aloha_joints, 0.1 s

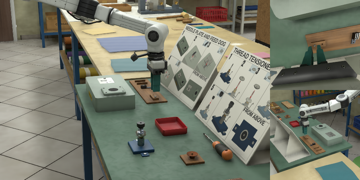R joints -20 69 91 52 -74 -77 -34, 916 -119 59, 0 0 -100, 0 100 0, 17. Torso joints 560. Camera 412 -1817 638, 23 92 -32, 97 -24 -1
[-0.347, 1.209, 1.588, 0.904, -1.292, -1.340, -0.589, 0.18, 0.560]

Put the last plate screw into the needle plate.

[-0.345, 1.206, 1.588, 0.899, -1.290, -1.337, -0.585, 0.18, 0.560]
